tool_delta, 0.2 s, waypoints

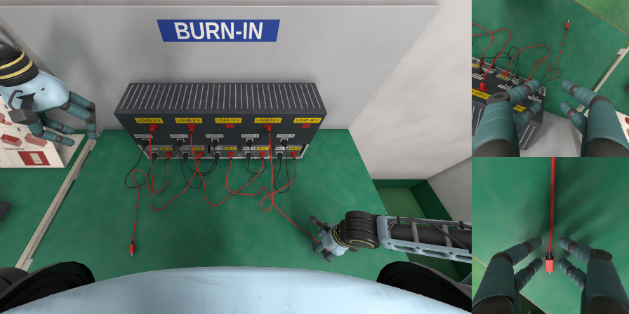R 293 665 89, 0 100 0, 59 0 80, 23, tips 18 -20 131, 19 19 131, -19 20 131, -19 -20 131. L -349 302 266, 0 100 0, -91 0 -42, 28, tips 18 22 131, 19 -22 131, -19 -22 131, -19 22 131. Base. Head 0 57. Camera 685, 0 84 55, 100 0 0

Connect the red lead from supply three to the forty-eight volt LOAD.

R500500506500500500501t500500500i500500500m500500500r500500500 L500500500500500500501i500500500m500500500r500500500 B500500500
